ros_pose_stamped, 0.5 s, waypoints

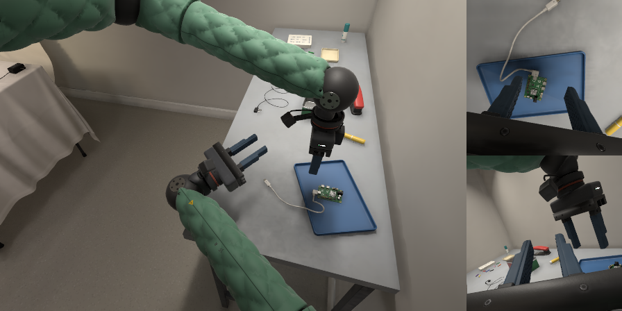R 624 318 984, 97 1 25, 5 -99 -16, 32. L 754 244 926, 0 1 -100, 71 70 1, 60. Camera 370 -61 1427, 30 62 -72, 87 -48 -5
right_pose: {position: {x: 0.6242, y: 0.3179, z: 0.9843}, orientation: {x: -0.610, y: 0.048, z: -0.788, w: 0.071}}
right_gripper: {position: 0.0317}
left_pose: {position: {x: 0.7537, y: 0.2443, z: 0.9258}, orientation: {x: -0.386, y: -0.923, z: -0.004, w: 0.003}}
left_gripper: {position: 0.0598}

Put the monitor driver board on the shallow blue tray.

right_pose: {position: {x: 0.6229, y: 0.3192, z: 0.9851}, orientation: {x: -0.609, y: 0.048, z: -0.788, w: 0.071}}
left_pose: {position: {x: 0.7532, y: 0.2440, z: 0.9260}, orientation: {x: -0.386, y: -0.923, z: -0.004, w: 0.003}}
